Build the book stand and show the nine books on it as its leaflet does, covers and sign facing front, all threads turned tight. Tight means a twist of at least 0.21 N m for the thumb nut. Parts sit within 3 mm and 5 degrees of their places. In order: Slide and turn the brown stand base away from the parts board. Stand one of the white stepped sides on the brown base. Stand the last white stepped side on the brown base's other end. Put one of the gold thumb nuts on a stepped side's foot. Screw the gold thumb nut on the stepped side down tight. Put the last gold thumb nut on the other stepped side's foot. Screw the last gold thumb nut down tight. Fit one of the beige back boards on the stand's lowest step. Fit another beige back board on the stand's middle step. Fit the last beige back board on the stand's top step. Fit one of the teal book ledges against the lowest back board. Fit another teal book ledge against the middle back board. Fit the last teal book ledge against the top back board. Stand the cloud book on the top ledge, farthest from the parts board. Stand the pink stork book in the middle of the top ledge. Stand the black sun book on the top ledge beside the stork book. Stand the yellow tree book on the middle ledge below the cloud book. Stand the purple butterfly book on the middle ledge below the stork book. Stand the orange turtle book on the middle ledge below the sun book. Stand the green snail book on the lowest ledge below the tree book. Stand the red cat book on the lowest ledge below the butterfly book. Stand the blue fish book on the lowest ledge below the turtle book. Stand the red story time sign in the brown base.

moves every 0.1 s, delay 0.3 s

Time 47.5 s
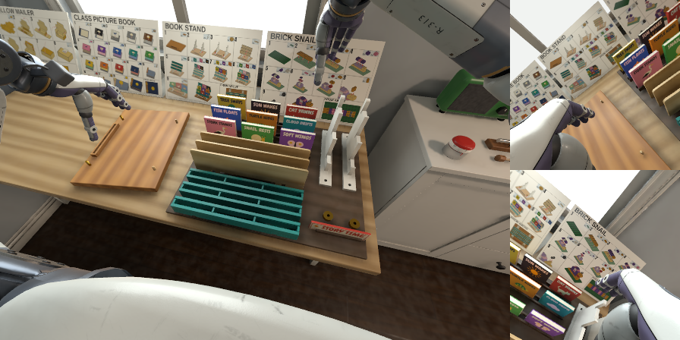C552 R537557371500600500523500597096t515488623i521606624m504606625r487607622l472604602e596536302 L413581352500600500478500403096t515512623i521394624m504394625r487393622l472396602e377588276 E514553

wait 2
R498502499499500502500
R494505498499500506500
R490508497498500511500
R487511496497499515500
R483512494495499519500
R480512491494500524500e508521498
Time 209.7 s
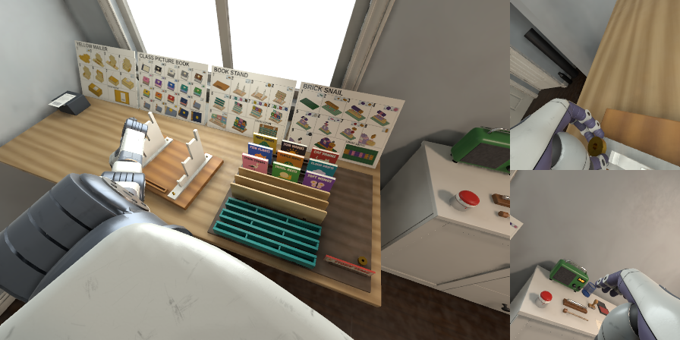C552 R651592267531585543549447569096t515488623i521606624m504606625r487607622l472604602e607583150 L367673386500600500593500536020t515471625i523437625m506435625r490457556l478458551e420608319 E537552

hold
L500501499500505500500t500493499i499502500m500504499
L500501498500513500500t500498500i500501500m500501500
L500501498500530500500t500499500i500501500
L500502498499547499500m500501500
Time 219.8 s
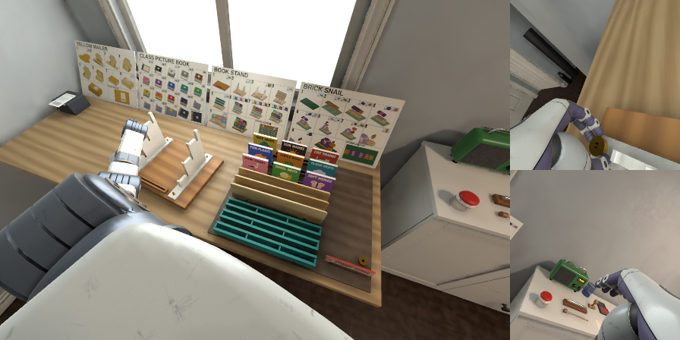C552 R651593267531585543549447569096t515488623i521606624m504606625r487607622l472604602e607583150 L367674385500600499594500534025t517473624i523434625m506434625r490460560l479460555e417608317 E537552

L499500498500561499500t499486496i500504499m500506498r500500497
L498500499500561499500t498487496r500500497l500500498
L498500499500559499500t497487496l500500498
L498499499501551500500r500499497l500500498
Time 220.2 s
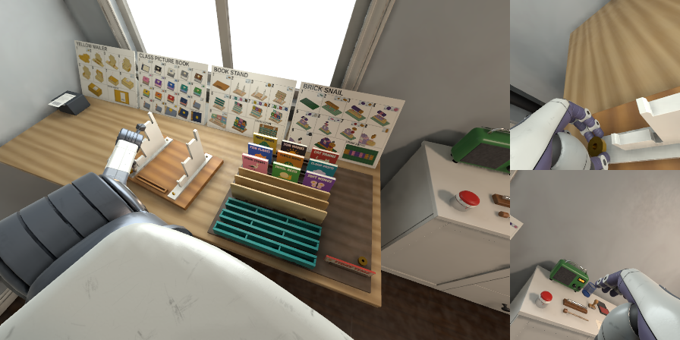C552 R651593267531585543549447569096t515488623i521606624m504606625r487607622l472604602e607583150 L367674386500600499598500480020t518471624i523437624m506436624r490460562l479460556e409612300 E537552

L498499499501542499500l500499498
L498500500501536499500
L497499500501526500500t498493498i499502500m500503499e486479505
L497499500501509500500t500499500i500501500m500501500r500501501l500501501
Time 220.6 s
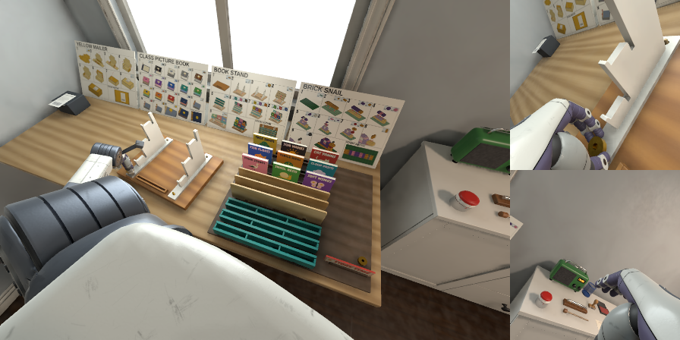C552 R651593267531585543549447569096t515488623i521606624m504606625r487607622l472604602e607583150 L367674385500600498555499416019t518470624i524437624m506436624r490460559l479460554e395604287 E537552

L497500500500492500500t500502500i500498500m500498500
L498500500500478500500
L499500500500470500500
L500500501500464500500
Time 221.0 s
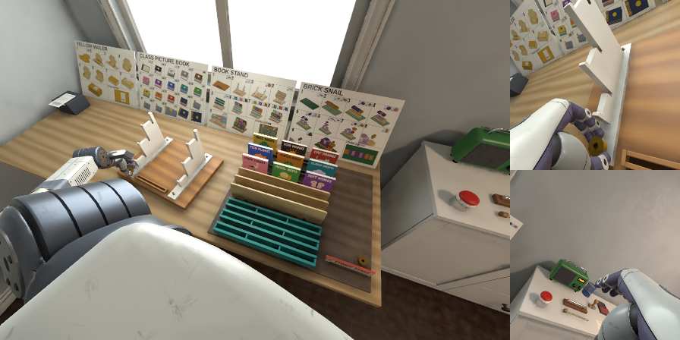C552 R651593267531585543549447569096t515488623i521606624m504606625r487607622l472604602e607583150 L367674385500600499523499403021t519471624i524436625m506436625r490460558l478459553e390596288 E537552

L500500501500456500500
L500500501500446501500
L500500501500440501500
L501500502500438501500i500501500
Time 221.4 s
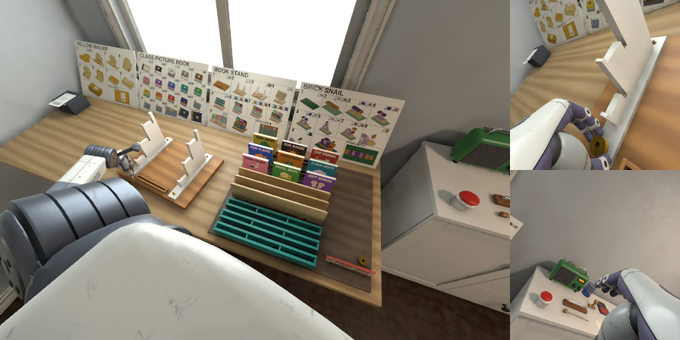C552 R651592267531585543549447569096t515488623i521606624m504606625r487607622l472604602e607583150 L367674385500600499556499417024t518473624i524434624m506434625r490460559l478460553e394601287 E537552

L500500502499440501500t501497500e535500558
L500500501499443501500t498500500i500502501m500502501r500499507l501501506
L500499500499465501500t498496499i500499500m500501500
L501499499499492500500t499490498i499501500m500503499r500499503l500500502
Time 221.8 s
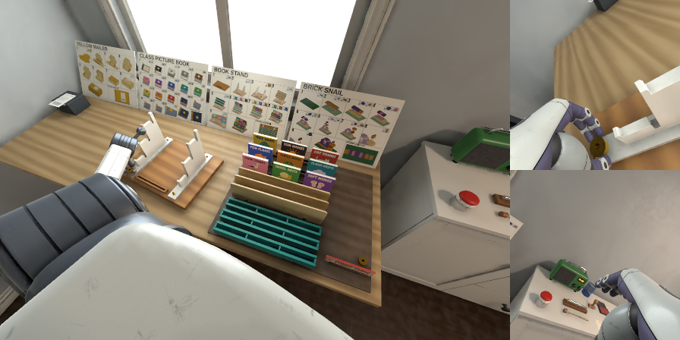C552 R651593267531585543549447569096t515488623i521606624m504606625r487607622l472604602e607583150 L366674385501600500598499481025t517474624i524435624m506434625r490460559l478460553e408611300 E537552

L500500498499524500500t501484496i499505498m500507497r500500497l500500498
L499500499499545500500t500487497i499505499m500506498
L499500499500557500500t500486497i500505499m500506498r500500497l501499498
L499500499500560499500t499486496r500500497l501499498e462491448
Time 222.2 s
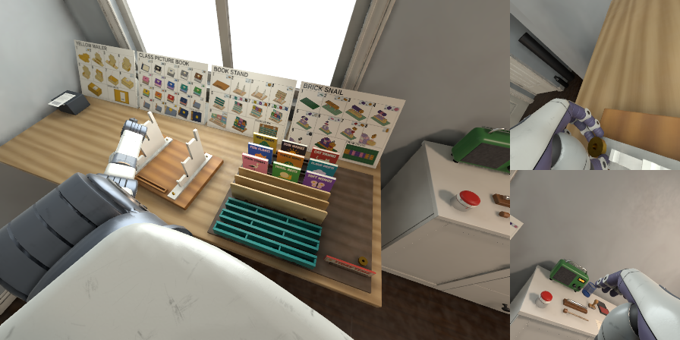C552 R651592267531585543549447569096t515488623i521606624m504606625r487607622l472604602e607583149 L367674385500600500596500530022t516472624i523435625m506435625r490460565l479461558e415608314 E537552

L499500499500561499500l501499498
L498500499500561499500r500500497l500500498
L498500499501552500500
L498500500501542500500t498488496i499503499r499499498l500500498
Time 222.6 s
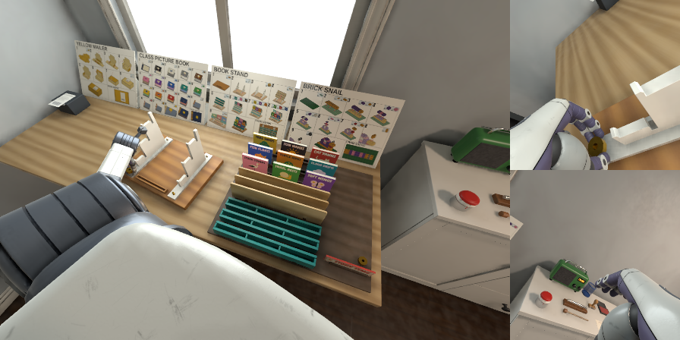C552 R651592267531585543549447569096t515488623i521606624m504606625r487607622l472604602e607583150 L367674386500600499593500463019t517471624i524437625m506436625r491460561l479460555e404610296 E537552

L498500500500536499500
L497499500500528499500t498492498i499502499m500503499
L497499500501513500500t500498500i500501500m500501500r501500501l500500501e493488504
L498500500501496500500t500501500i500499500m500498500r501501501
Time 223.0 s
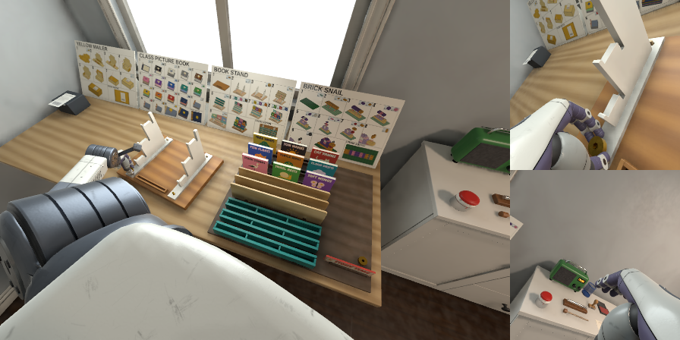C552 R651592267531585543549447569096t515488623i521606624m504606625r487607622l472604602e607583150 L367674385500600499545499411019t518471624i524437625m506436625r490460558l479460553e392600287 E537552

L498500500500481500500t499502500i500498500m500497500
L499501501500472500500i500498500
L499500501500467501500t499501500
L500500501501459501500
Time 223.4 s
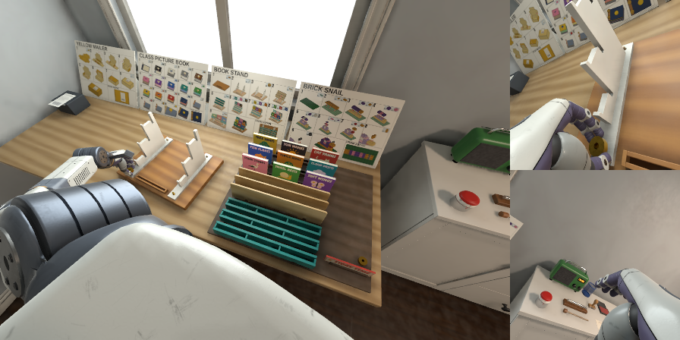C552 R651593267531585543549447569096t515488623i521606624m504606625r487607622l472604602e607583150 L367674385500600499526499403022t519472624i524436625m506435625r491459558l478460553e389594288 E537552

L500499501501449501500
L500500501500442501500
L500499502500439501500e536516545
L501500502499439501500
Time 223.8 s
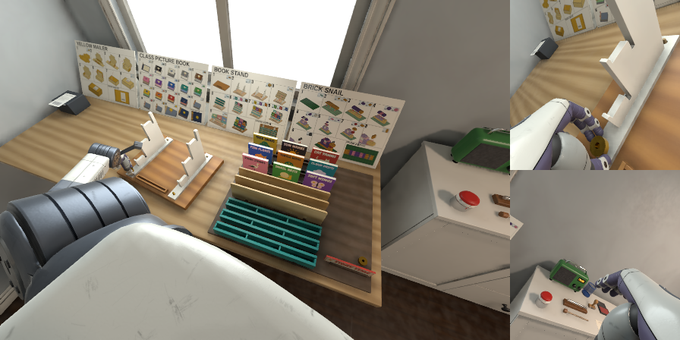C552 R651592267531585543549447569096t515488623i521606624m504606625r487607622l472604602e607583150 L366674385500600499565499424026t518474624i524434625m506433625r491460558l478460553e395602288 E537552

L500500501499440501500t498498500i500499501r500500502l500501502
L501500500499457500500t498497499i500499500r499500508l500501506
L501499499499484500500t499492498i500502499m500503499r499500506l501501505
L500500499499515500500t500487497i499506499m500506499r499499500l501499500
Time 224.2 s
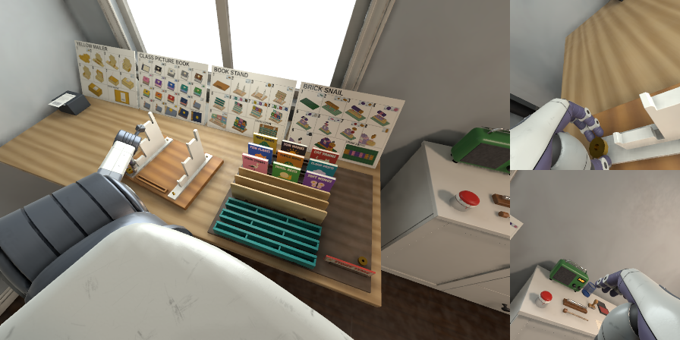C552 R651593267531585543549447569096t515488623i521606624m504606625r487607622l472604602e607583150 L366674385500600500600500495027t517475624i524434625m506433625r491460558l478460553e408610304 E537552

L499500499500539500500t501486497i499506499m500507498r500500497l501499497
L499500499500554500500r500500497
L499500498500560500500t500485496i500504499m500506498r500500497l500500498e460493445
L498500499500562499500l500500498
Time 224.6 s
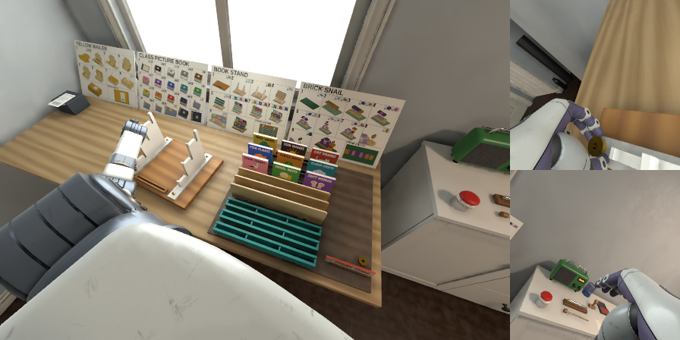C552 R651593267531585543549447569096t515488623i521606624m504606625r487607622l472604602e607583149 L367674385500600499597500524021t516471624i523435624m506435624r490460564l479461558e414608313 E537552

L498500499500562499500r500499497l500500498
L498500500500555499500r500499497l500499498
L498500500501544500500l500499498
L498500500501535500500
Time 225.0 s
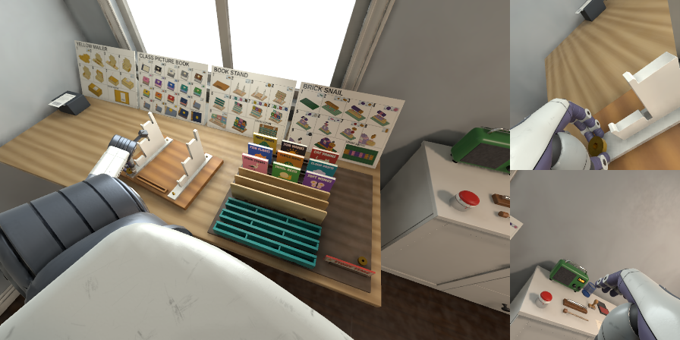C552 R651593267531585543549447569096t515488623i521606624m504606625r487607622l472604602e607583150 L367674386500600499586500450020t517471624i524437625m506436624r490460560l479460554e400607293 E537552

L498500500501532500500t498487496m500505498r500499499
L497499501500520500500t499494498i500502499m500502499
L497499501500504500500t500501500i500499500m500499500r500500501l500500501e496492503
L498500501500488500500t500502500i500497500m500497500r500501501
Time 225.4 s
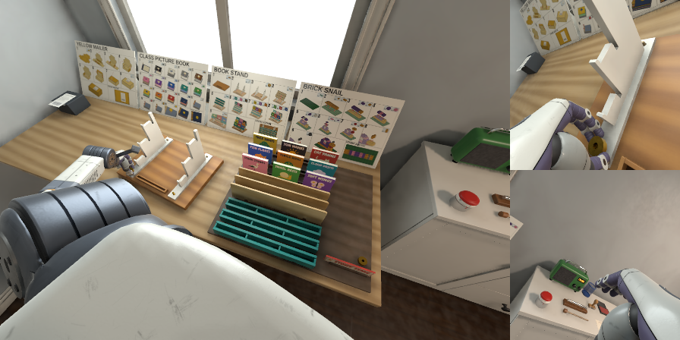C552 R651593267531585543549447569096t515488623i521606624m504606625r487607622l472604602e607583150 L367674385500600499539499408020t517471624i524437625m506436625r490459557l478459552e390596288 E537552

L499500500501477500500
L500500500501470500500i500499500
L500500501501467500500t499500500
L500500502500458500500
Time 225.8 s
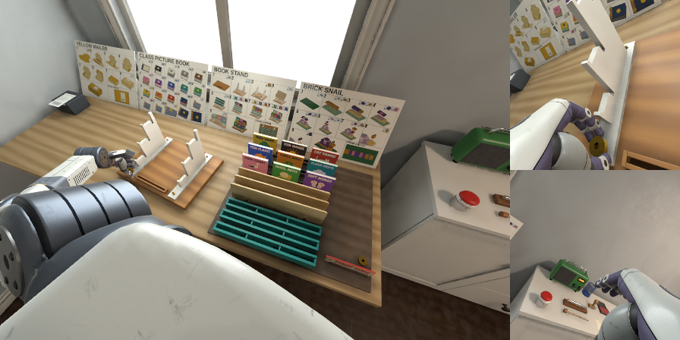C552 R651592267531585543549447569096t515488623i521606624m504606625r487607622l472604602e607583150 L367674385499600498529499404024t519473624i524435625m507434624r490459558l478459552e388592289 E537552

L500500501500448501500
L500499501500441501500e534523535
L500499501500439501500
L500500501499441501500
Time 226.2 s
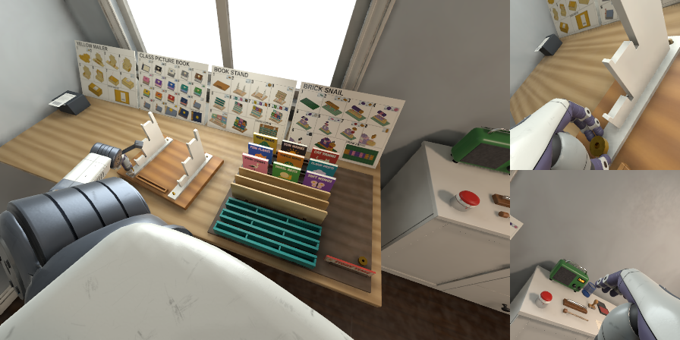C552 R651592267531585543549447569096t515488623i521606624m504606625r487607622l472604602e607583150 L366674385500600499569499427026t517474624i524434625m507433625r490459558l478459553e394601289 E537552

L501500501499443501500t498500500i500500501m500501501r500500504l501501504
L501499501499463501500t499497499i500499500m500500501r500500508l501502507
L500499500499489500500t500492498i499502499m499502499r500500506l501501505
L499500499499519500500t501486497i499505499m499505498r500499500l500500499
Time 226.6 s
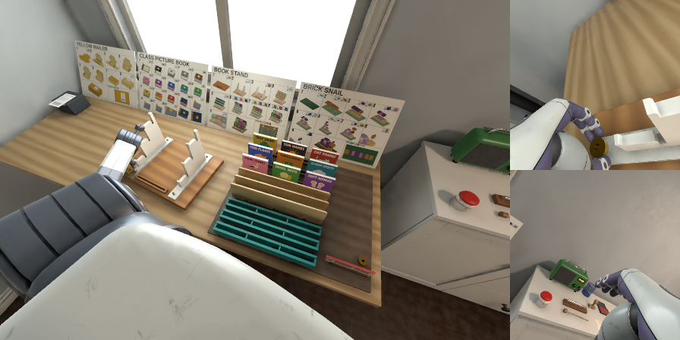C552 R651593267531585543549447569096t515488623i521606624m504606625r487607622l472604602e607583150 L366674385500600500600500500027t517475624i524434625m507433625r490459558l478459553e408609305 E537552

L499500499500542500500t501485497i499506499m500506498r500500497l501500497e470507455
L499500498500555499500l501500497
L499500498499560499500t499486496i500504499m500505498r500500497l501499498
L499500499500562499500l500500498
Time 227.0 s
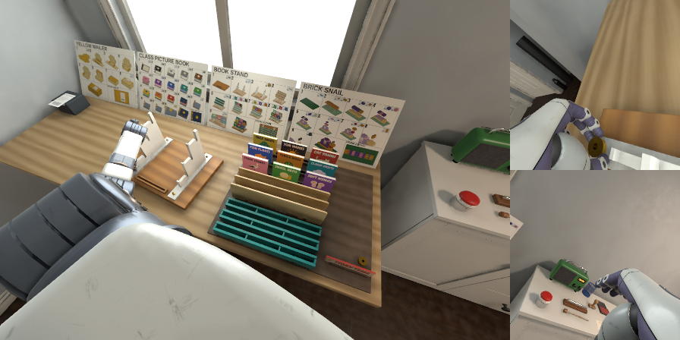C552 R651593267531585543549447569096t515488623i521606624m504606625r487607622l472604602e607583149 L366674385500600499597500523022t516472624i523436624m506435624r490459564l479461558e413608312 E537552

L499500499500561499500r499500497l500500498e464472467
L498500499501554499500r499499497l500500498
L498500500501542500500i499505499
L498500500501533500500
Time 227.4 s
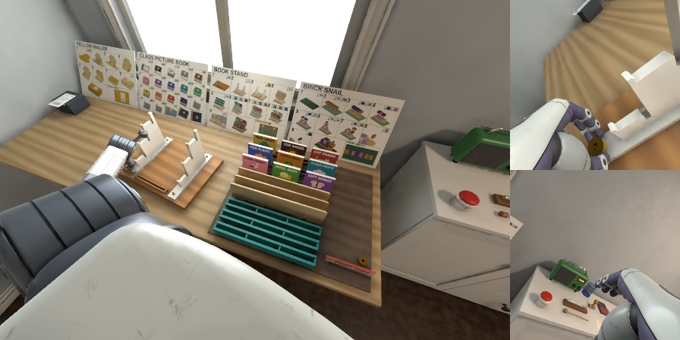C552 R651592267531585543549447569096t515488623i521606624m504606625r487607622l472604602e607583150 L367674386500600499585499448020t517471624i524437625m506436624r491459560l479460554e399606293 E537552

L498500500500530500500m500504499r500499499l500499499
L497500500500520500500t499494498i500502499m500502499
L497500501501505500500t500501500i500499500m500500499r500501500l500500501e496492504
L498500501501490500500t500502500i500498500m500498500r500501501l500501501
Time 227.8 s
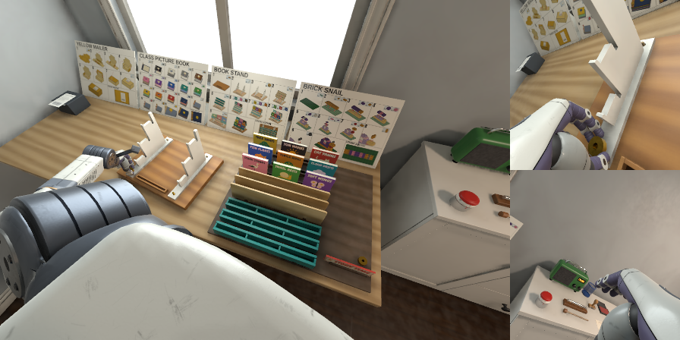C552 R651593267531585543549447569096t515488623i521606624m504606625r487607622l472604602e607583150 L367674385500600499539499408020t517470624i524437625m506435624r490459557l479460552e389594288 E537552

L498500500500478500500i500498500
L499500500500472500500
L500500501500469500500
L500500501500460500500
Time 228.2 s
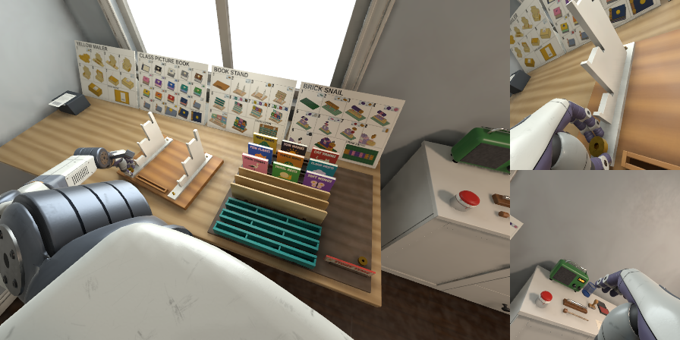C552 R651592267531585543549447569096t515488623i521606624m504606625r487607622l472604602e607583150 L367674385500600499528499404023t519473624i524435625m506435624r490459558l478460552e387590290 E537552

L500500501500449501500
L500500501500442501500
L500500502500440501500e536518543
L500500502500441501500
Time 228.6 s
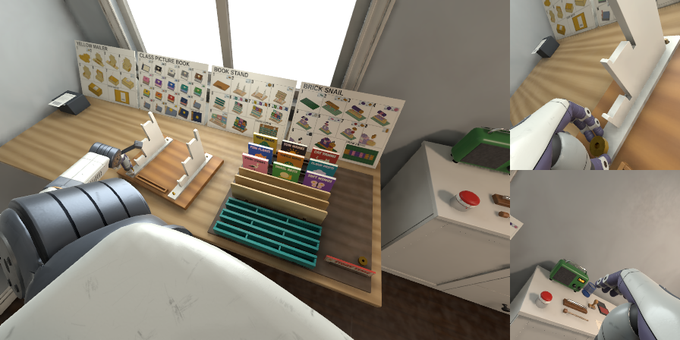C552 R651592267531585543549447569096t515488623i521606624m504606625r487607622l472604602e607583150 L367674385501600499566499425025t518473624i524434625m506433624r490459558l478460553e392599289 E537552

L500499501499442501500t500498500
L500499500499456501500
L500499500499476501500
L500500499
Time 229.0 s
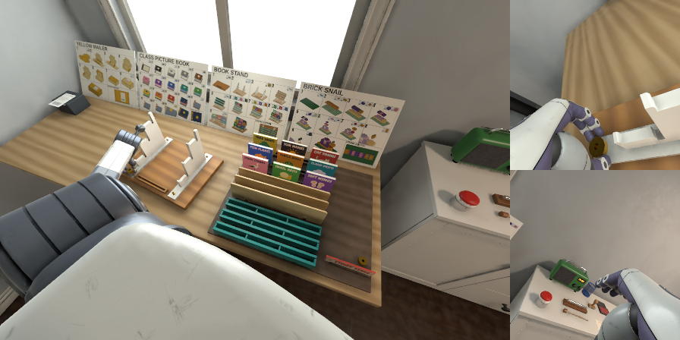C552 R651592267531585543549447569096t515488623i521606624m504606625r487607622l472604602e607583150 L366674385501600500600499496026t517474624i524434625m506433624r490459558l478460553e406607304 E537552

Lt501499499
hold
L500500500500501500500t498500500i500502501m500503501r500501508l501501507
L500500500500505500500t497497500i500500501m500500501
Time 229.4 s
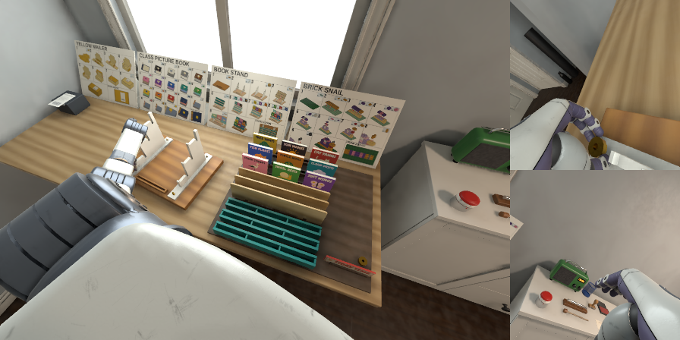C552 R651593267531585543549447569096t515488623i521606624m504606625r487607622l472604602e607583150 L366674385499600500593501536025t517473624i524434625m506433624r490459558l478460553e414605317 E537552

L500501499500513500500t498491498i499502499m500502499r500500504l501500503
L500501499500530499500t500487497i499504498m500503498r500500497l501499498
L499501498499546499500t500487496m500504498r500500497
L499500498499557500500t500487497i500504499r500500497l501500497e460495446
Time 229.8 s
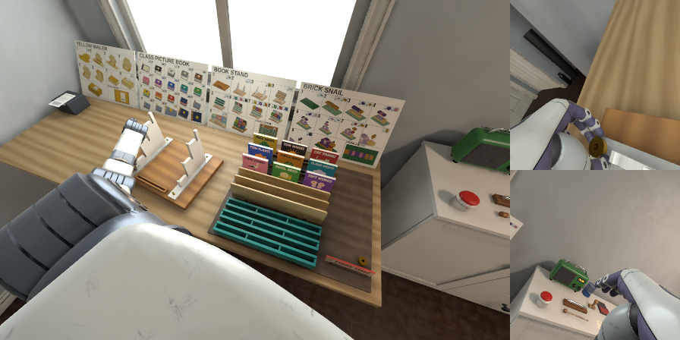C552 R651592267531585543549447569096t515488623i521606624m504606625r487607622l472604602e607583150 L367674385499600500594501534024t517473624i524435626m506435625r490460564l479461558e413605316 E537552

L499500498500561500500m500505498r500500497l500500498
L499500498500562499500t498487497i499504499m500505499l500500498
L498500499500560499500r500499497l500500498e467469471
L498500499501549499500i499505499l500499498
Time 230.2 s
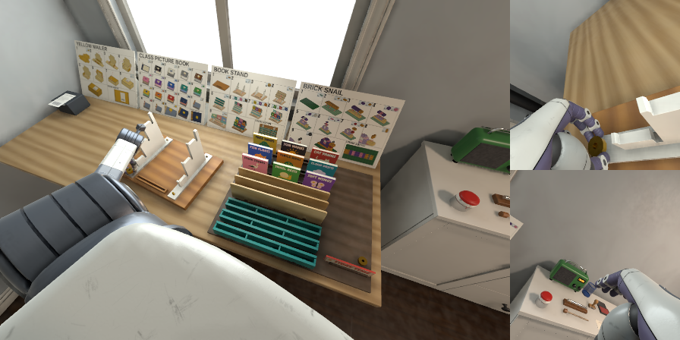C552 R651593267531585543549447569096t515488623i521606624m504606625r487607622l472604602e607583150 L367674385500600499598500480020t518471624i523436624m506435624r490460562l479461556e403607300 E537552

L498500499501537499500r500499498l500499498
L498500499500530500500r500499498
L498500500500528500500
L498500500501518500500t499494498i500502499m500502499r499500500e493484507
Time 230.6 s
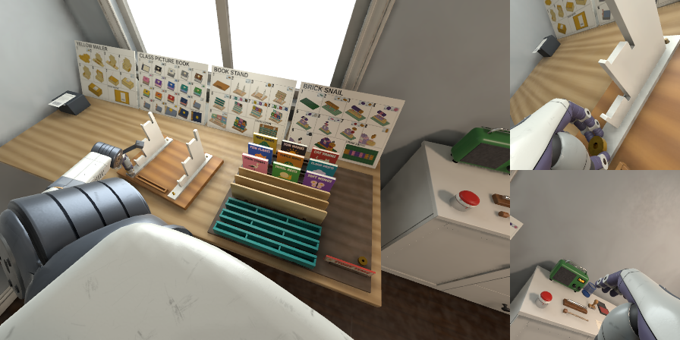C552 R651592267531585543549447569096t515488623i521606624m504606625r487607622l472604602e607583150 L367674385500600499556499417020t518470624i523436624m506435624r490459558l479460553e390596289 E537552

L498500500501504500500t500501500i500499500m500499500r500501501l500500501
L498501500500490500500t500502500i500497500m500498500
L499501500500479500500m500498500
L500501500500473500500t499501500
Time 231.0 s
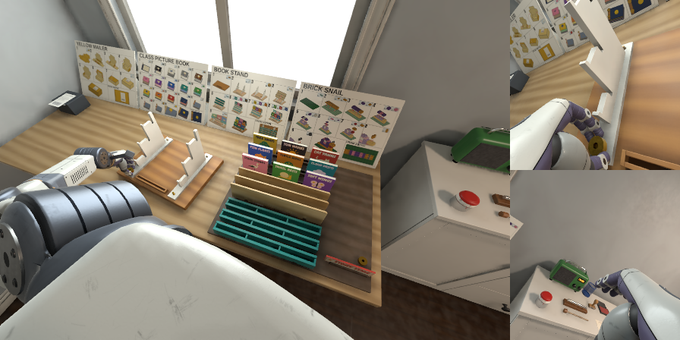C552 R651593267531585543549447569096t515488623i521606624m504606625r487607622l472604602e607583150 L367674385500600499523499403020t518470624i523436625m506435625r490459557l479460552e386588290 E537552

L500500501500471500500i500501500
L499499501500465500500t500501500i500501500
L499500500500454501500t500501500
L500500500500445501500e529528525
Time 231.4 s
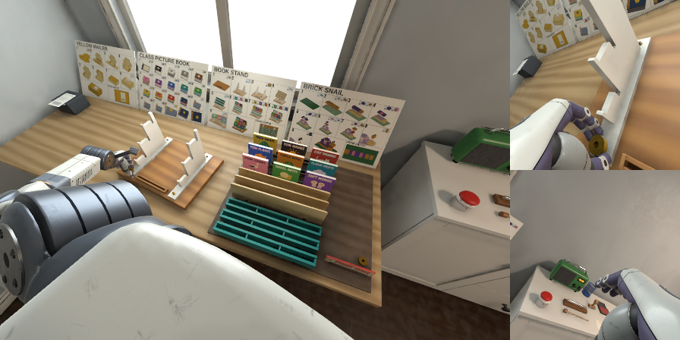C552 R651592267531585543549447569096t515488623i521606624m504606625r487607622l472604602e607583150 L367675385500600499544499410025t518472624i523433625m506433625r490460558l478460553e387591289 E537552

L501500501500440501500
L500500502500439501500
L500500501499440501500
L501500500499452501500t497499500i500498501m500499501r500500508l501501507e532493553
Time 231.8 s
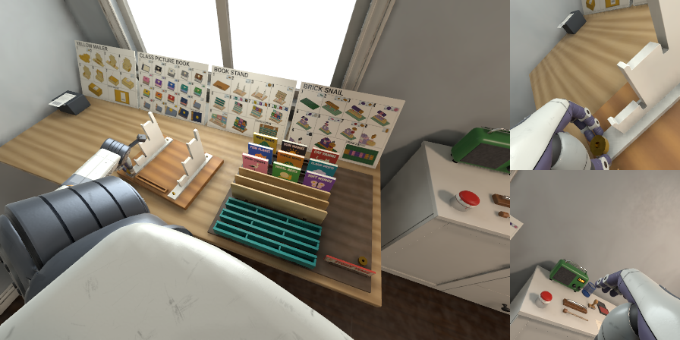C552 R651592267531585543549447569096t515488623i521606624m504606625r487607622l472604602e607583150 L367674385501600499587499451026t518474624i523434625m506433625r490460558l478460553e396602293 E537552

L501499500499477501500t498494499i500501500m500502500r500500507l501501506
L499499499499506501500t499489497i500504499m500505498r500499503l500500502
L499500499499533500500t501485496i499507498m500507498r500500497l500500498
L498500498500551499500
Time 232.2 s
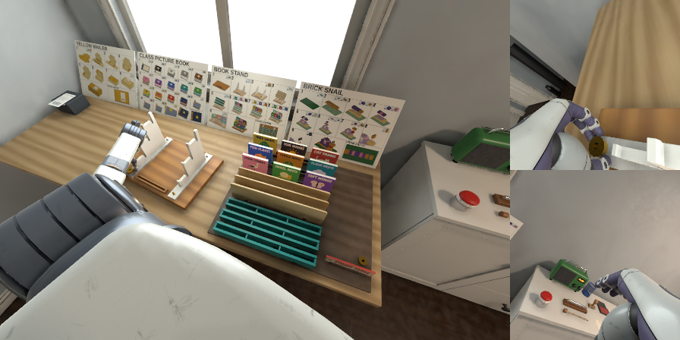C552 R651592267531585543549447569096t515488623i521606624m504606625r487607622l472604602e607583150 L367675385500600500597500526027t517474624i524433625m506432625r490460560l479460554e410605313 E537552

L499500498500559499500t500486496r500500497l501499498e458488448
L499500499500561499500r500500497l501499498
L499500499500562500500t498486496l500499498
L499499499500557499500r499499497l500500498
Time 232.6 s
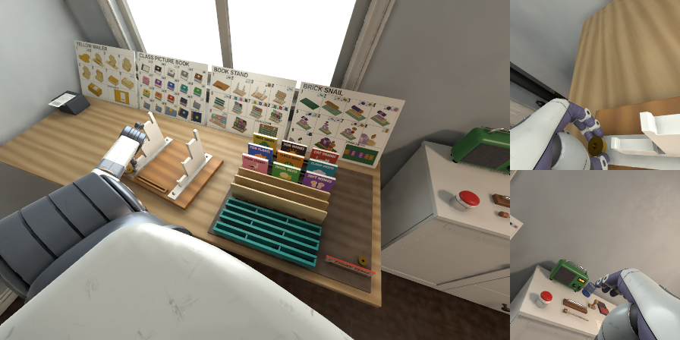C552 R651593267531585543549447569096t515488623i521606624m504606625r487607622l472604602e607583150 L367675385500600499600500494020t517471624i523436624m506436624r491460562l479461556e403605304 E537552

L499499500500544500500l500500498e478469493
L498500500501532500500i500505499l500499498
L499500500501526499500
L499500500500524499500r500499499l500499499
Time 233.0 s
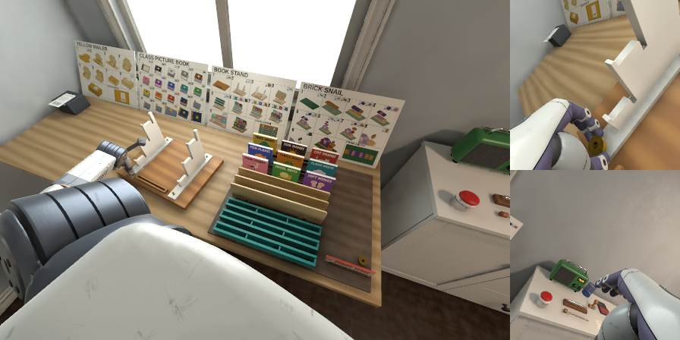C552 R651592267531585543549447569096t515488623i521606624m504606625r487607622l472604602e607583150 L367675385500600498564499423020t517470624i523435624m506435625r490459558l479459553e390595290 E537552

L498499500500519500500t499492498i499503499m500503499
L498499500501507500500t500499500i500501500m500501500r500500501e496489507
L499500501501495500500t501502500i500498500m500499500r500501501l500501501
L499500500500484500500m500498500e502507496
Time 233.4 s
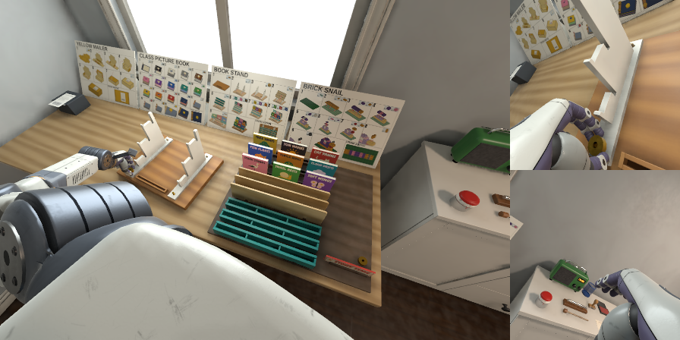C552 R651592267531585543549447569096t515488623i521606624m504606625r487607622l472604602e607583150 L367675385500600499530499405020t516470624i524436625m507435625r490458557l478458552e385585292 E537552

L500500500500477500500
L499500500500474500500i500501500
L499499501500473501500i500501500
L499500501500464501500
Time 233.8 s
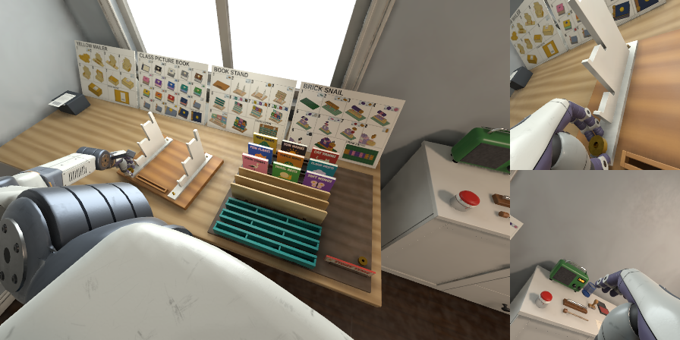C552 R651592267531585543549447569096t515488623i521606624m504606625r487607622l472604602e607583150 L367675385500600499532499405024t517473624i524434625m507434625r490459557l478459552e385584293 E537552

L500500501500451501500
L501500501500442501500
L501500501500440501500t500499500
L500500501500441501500
